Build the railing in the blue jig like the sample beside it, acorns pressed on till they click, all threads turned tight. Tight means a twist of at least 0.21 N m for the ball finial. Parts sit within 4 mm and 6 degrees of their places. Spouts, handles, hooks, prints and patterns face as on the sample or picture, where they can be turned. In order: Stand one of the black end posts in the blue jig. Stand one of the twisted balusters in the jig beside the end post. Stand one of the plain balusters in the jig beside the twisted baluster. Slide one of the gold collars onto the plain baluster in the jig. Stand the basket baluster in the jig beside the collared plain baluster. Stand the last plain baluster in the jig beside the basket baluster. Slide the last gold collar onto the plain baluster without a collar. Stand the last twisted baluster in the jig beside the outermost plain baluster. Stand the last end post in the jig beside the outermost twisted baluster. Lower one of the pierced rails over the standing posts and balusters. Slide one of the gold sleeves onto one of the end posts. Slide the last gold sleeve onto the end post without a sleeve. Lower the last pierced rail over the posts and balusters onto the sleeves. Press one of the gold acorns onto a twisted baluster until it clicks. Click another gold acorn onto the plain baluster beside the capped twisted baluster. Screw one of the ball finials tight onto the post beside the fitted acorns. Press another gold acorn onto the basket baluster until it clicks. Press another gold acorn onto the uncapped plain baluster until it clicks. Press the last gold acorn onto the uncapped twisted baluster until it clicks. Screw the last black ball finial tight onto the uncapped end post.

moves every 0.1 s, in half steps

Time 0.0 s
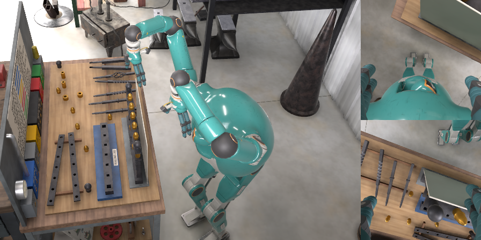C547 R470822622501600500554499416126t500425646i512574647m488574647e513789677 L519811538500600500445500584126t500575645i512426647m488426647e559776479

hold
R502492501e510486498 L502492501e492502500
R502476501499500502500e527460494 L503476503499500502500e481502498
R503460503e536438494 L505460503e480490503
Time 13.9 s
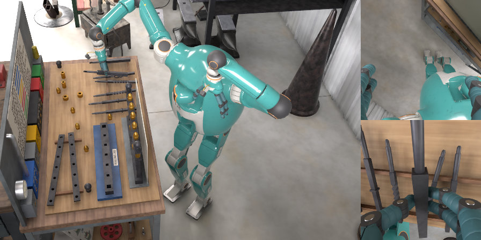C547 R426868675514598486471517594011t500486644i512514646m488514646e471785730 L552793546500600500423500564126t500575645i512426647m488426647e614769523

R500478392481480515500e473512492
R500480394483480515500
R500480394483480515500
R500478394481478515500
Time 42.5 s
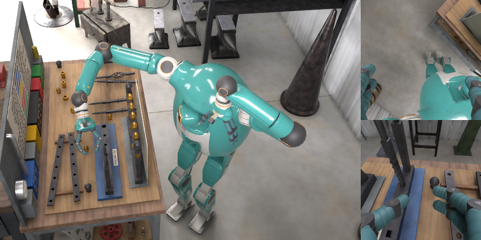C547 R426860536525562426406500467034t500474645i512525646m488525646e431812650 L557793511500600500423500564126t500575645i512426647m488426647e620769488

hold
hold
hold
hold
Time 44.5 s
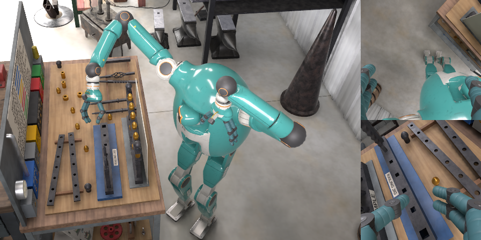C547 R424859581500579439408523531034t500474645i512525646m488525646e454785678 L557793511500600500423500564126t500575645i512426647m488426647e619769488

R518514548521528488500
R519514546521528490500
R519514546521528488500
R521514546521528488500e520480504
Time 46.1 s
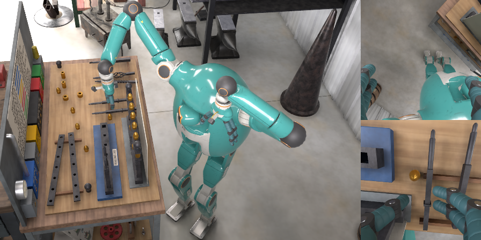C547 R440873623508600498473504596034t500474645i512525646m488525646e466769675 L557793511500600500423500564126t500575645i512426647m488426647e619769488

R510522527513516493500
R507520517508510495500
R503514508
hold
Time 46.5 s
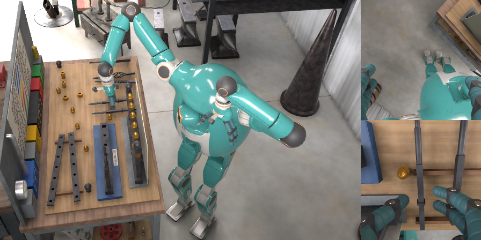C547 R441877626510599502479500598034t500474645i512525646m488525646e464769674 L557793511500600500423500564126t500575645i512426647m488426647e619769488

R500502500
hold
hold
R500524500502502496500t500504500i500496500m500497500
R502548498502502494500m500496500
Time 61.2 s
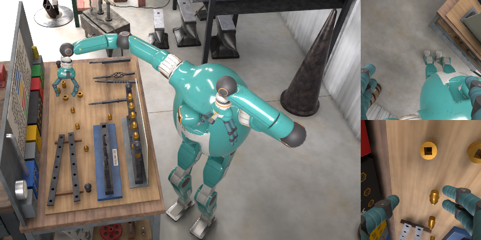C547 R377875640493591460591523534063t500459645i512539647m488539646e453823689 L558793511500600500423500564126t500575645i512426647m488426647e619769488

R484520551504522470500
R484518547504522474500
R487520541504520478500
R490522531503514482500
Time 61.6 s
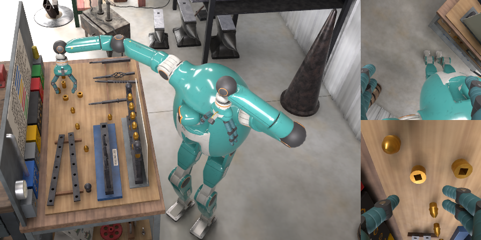C547 R374879650504592462598504520063t500459645i512539647m488539646e447822681 L557793511500600500423500564126t500575645i512426647m488426647e619769488

R495520518503508490500
R497514508502504496500
R500508504502502498500
R500502500
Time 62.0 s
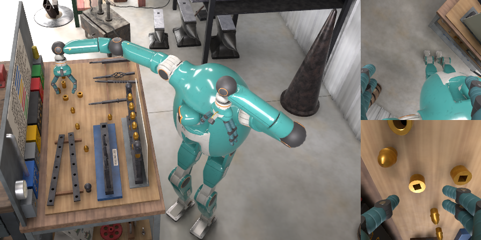C547 R374882652507593463598500518063t500459645i512539647m488539646e444824678 L557793511500600500423500564126t500575645i512426647m488426647e619769488

hold
hold
R494518496t500504500i500496500m500496500
R490536493t500512500i500488500m500488500
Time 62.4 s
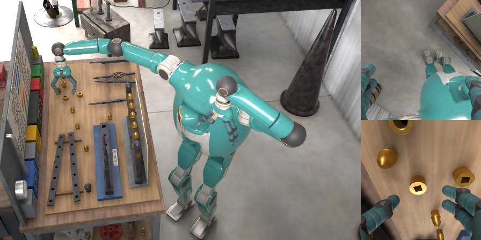C547 R373885651507593463598500518060t500461645i512538647m488538646e444825677 L558793511500600500423500564126t500575645i512426647m488426647e619769488

R492540493t500512500i500488500
R496534498t500512500i500488500m500488500
R500524500t500512500i500487500m500488500
R500514500t500511500i500488500m500488500
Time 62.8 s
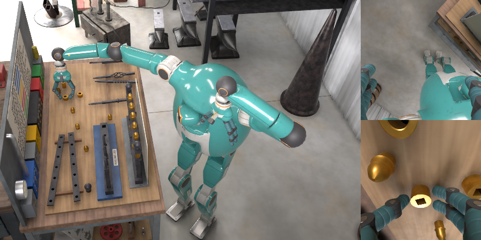C547 R372891651507593463598500518030t500476646i512523647m488523647e443830675 L557793511500600500423500564126t500575645i512426647m488426647e619769488

Rt500511497i500491498m500492498
Rt500527487i500478491m500480492
Rt500537478i500469485m500472486
Rt500534479
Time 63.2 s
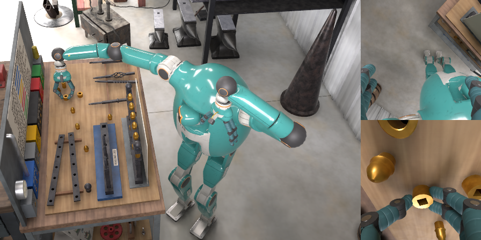C547 R372891651507593464598500518019t500482644i512520646m488518645e443830674 L557793510500600500423500564126t500575645i512426647m488426647e619769488

Rt500536478i500468485m500472487
Ri500467484m500471486
Rt500536477i500466483m500470485
R500500500
R500492500
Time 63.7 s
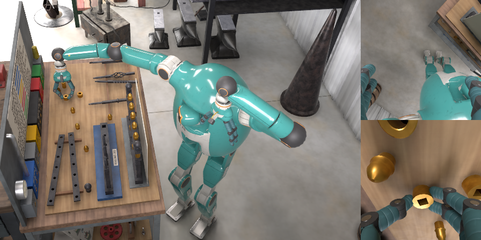C547 R372891651507593464598500518019t500483644i512520646m488518645e443830674 L557793511500600500423500564126t500575645i512426647m488426647e619769488

R500480500t500534479i500468485m500472487
R500460500t500530484i500472488m500476490
R500448500t500526487i500475490m500479492
R500446500t500528486i500474489m500478491
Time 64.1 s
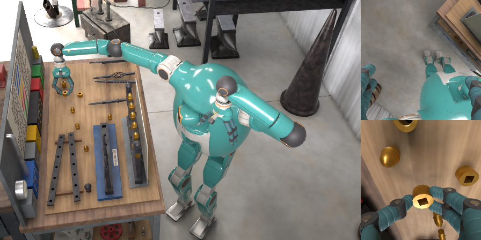C547 R372882651506593463598500518020t500482644i512520646m488518646e443826676 L557793511500600500423500564126t500575645i512426647m488426647e619769488

R500454500t500531482i500471486m500474488
R500472500t500534479i500468484m500471486
Rt500535478i500467483
hold
Ri500467484
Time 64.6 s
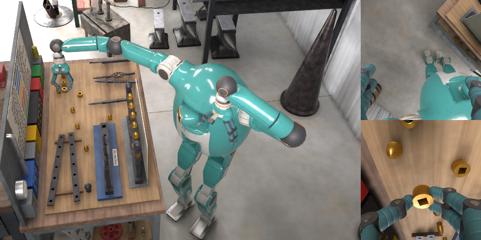C547 R372877651507593463598500518019t500483644i512520646m488518645e443822676 L557793511500600500423500564126t500575645i512426647m488426647e619769488

hold
R505494492
R512488479500502500500
R521478461
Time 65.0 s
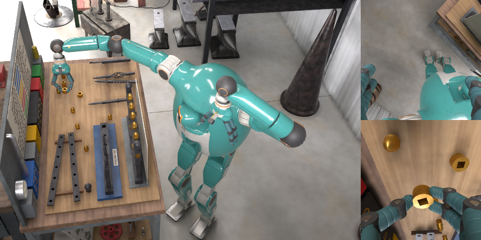C547 R374876648506593464599500517019t500483644i512520646m488518645e444821678 L557793511500600500423500564126t500575645i512426647m488426647e619769488

R532470442500504500500
R544462427
R548458417500504498500e515474517
R549456413500506498500
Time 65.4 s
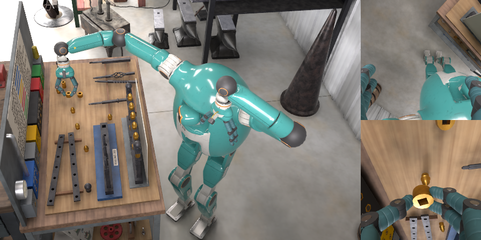C547 R384867631506593464599499514019t500483644i512520646m488518645e448814683 L558793511500600500423500564126t500575645i512426647m488426647e620769488

R549456413500506498500
R551456414500506498500
R549454411498506500500
R549454411498506500500
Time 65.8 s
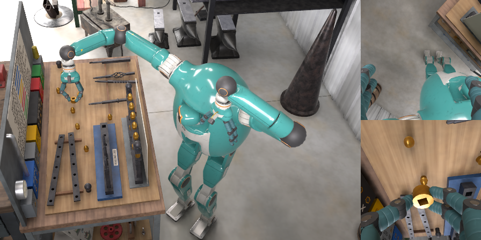C547 R395858612505593464600499509019t500483644i512520646m488518645e449809683 L557793511500600500423500564126t500575645i512426647m488426647e620769488

R549454413500504498500
R549454413500504498500
R551456416500506498500
R551454414498506498500
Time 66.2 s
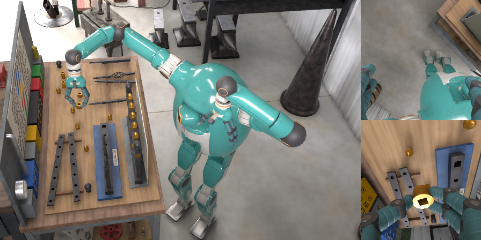C547 R405849596504594465600497506019t500483644i512520646m488518645e447799676 L557793511500600500423500564126t500575645i512426647m488426647e620769488

R549454413498504498500
R549454413500504498500e500430446
R551454414500504500500
R551456412500506500500
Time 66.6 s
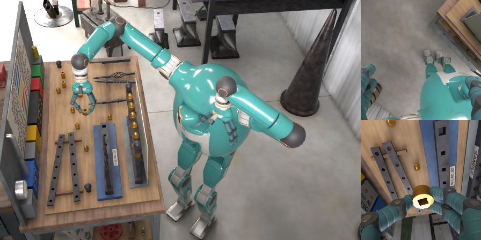C547 R417838575504594465600497501019t500483644i512520646m488518645e447784664 L557793510500600500423500564126t500575645i512426647m488426647e619770488

R551452414498506498500t500534479i500466483m500470485
R551456414498504498500
R549456413498504498500e517450431
R551454414500506498500e518456423
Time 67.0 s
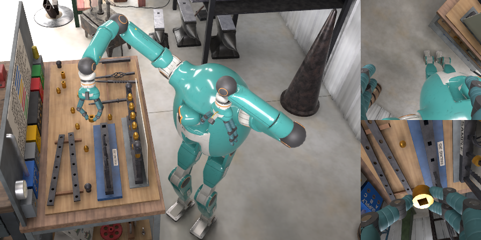C547 R427830558504594465600495498019t500483644i512520646m488518645e451770649 L558793511500600500423500564126t500575645i512426647m488426647e619769488

R551454414e518466427
R549460415500504500500e509482429
R546464421500506500500e503496436
R539474437498504498500e500502448
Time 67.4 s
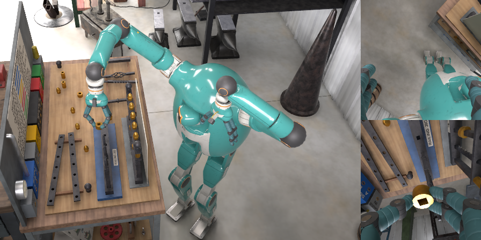C547 R439820538503594466600495494019t500483644i512520646m488518645e453765633 L557793511500600500423500564126t500575645i512426647m488426647e619769488

R528492454498504498500e493512463
R514500473e492512479
R505506490500500500500e494508494
R500504498e496504496
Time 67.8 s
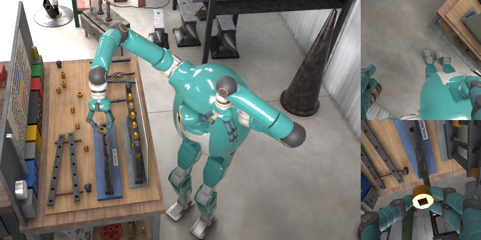C547 R442820533503594466600494492019t500483644i512520646m488518645e452767627 L557793511500600500423500564126t500575645i512426647m488426647e619769488

R500502500
hold
hold
R500510502
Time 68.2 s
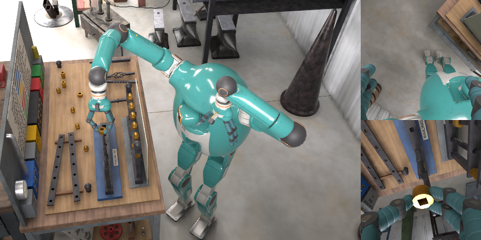C547 R442821533503594466600494493019t500483644i512520646m488518645e452767627 L557793511500600500423500564126t500575645i512426647m488426647e620769488

R502518506500502498500
R501522508502504498500
R501520508502502498500
R502518504
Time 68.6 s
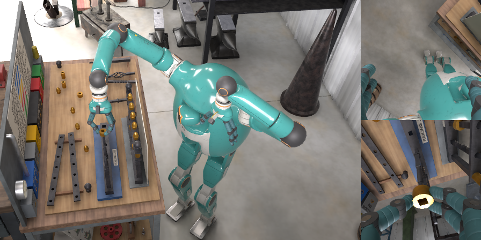C547 R442825534504594466599493491019t500483644i512520646m488518645e451768628 L557793511500600500423500564126t500575645i512426647m488426647e620769488

R500518502t500534480
R500518500
R500522500
R500530500
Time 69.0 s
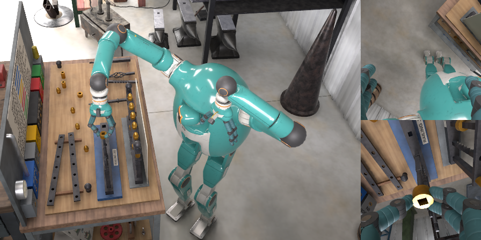C547 R442830534504594466599493491019t500483644i512520646m488518645e450769628 L557793511500600500423500564126t500575645i512426647m488426647e620769488

R498538500
R500546500
R500550500
R500544500e490514495
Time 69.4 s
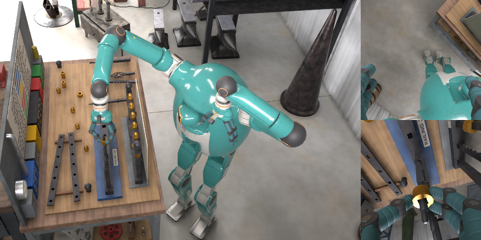C547 R442841535504594467599493491019t500483644i512520646m488518645e449771627 L557793511500600500423500564126t500575645i512426647m488426647e620769488

R500534500e490512497
R500526500
R500520500
R502530502
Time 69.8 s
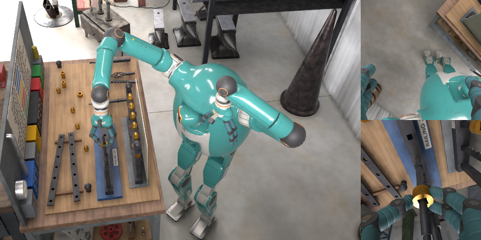C547 R442847535504594466599493491019t500483644i512520646m488518645e448773626 L557793511500600500423500564126t500575645i512426647m488426647e619769488

R500542500t500533481i500466482m500471485
R500554500
R500562500e485528489
R500560500e483532493
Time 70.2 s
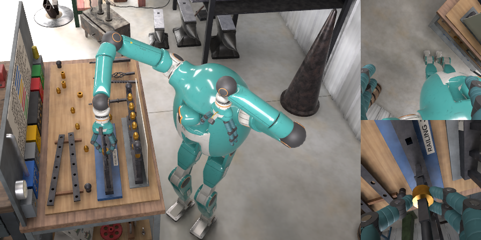C547 R442859535504594467599493491019t500483644i512520646m488518645e446776624 L557793511500600500423500564126t500575645i512426647m488426647e619769488

R500550500e485530493
R500538500e488524495
R500524500e492516495
R500508500e496508500
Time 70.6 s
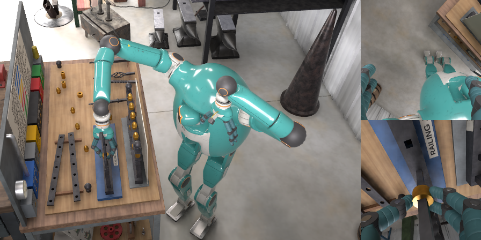C547 R442865534504594466599493491019t500483644i512519646m488518645e444781623 L557793511500600500423500564126t500575645i512426647m488426647e620769488

hold
Rt500534480m500470484
hold
Rt500527486i500473487m500476489
Rt500510496i500490497m500492497
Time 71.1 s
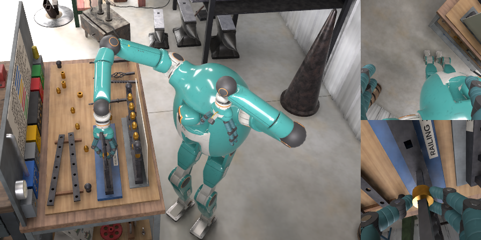C547 R442865534504594466599493491019t500483644i512519646m488518645e443782623 L557793511500600500423500564126t500575645i512426647m488426647e619769488

Rt500499500i500501500m500501500
Rt500498500i500502500m500502500
Rt500497500i500503500m500503500
Rt500497500i500503500m500504500
Rt500494501i500505500m500506500
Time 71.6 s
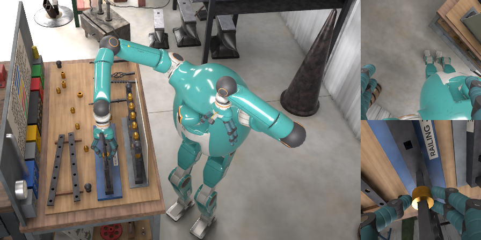C547 R442866535504594467599493491027t500478644i512523646m488521646e443782623 L557793511500600500423500564126t500575645i512426647m488426647e619769488

hold
Rt500496501m500504501
Rt500497501
hold
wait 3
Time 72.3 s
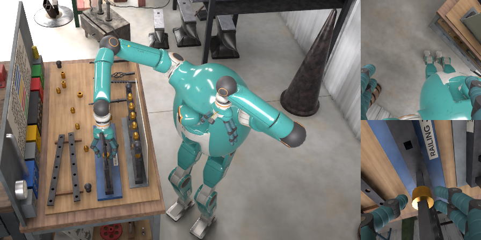C547 R442866535504594466599493491038t500472646i512527646m488527647e443782623 L557793511500600500423500564126t500575645i512426647m488426647e619769488

R500498506t500491500i500508501m500508500
R499496514t500485500i500514501m500514500
R496492528i500513500
R495490544500498500500
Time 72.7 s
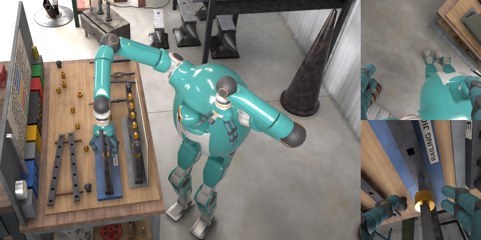C547 R442865539504594466599493491063t500459646i512539647m488539647e443781626 L557793510500600500423500564126t500575645i512426647m488426647e619769488

R491490562500492500500m500504500
R488492575500484500500
R483494591502474500500
R480494601502466502500
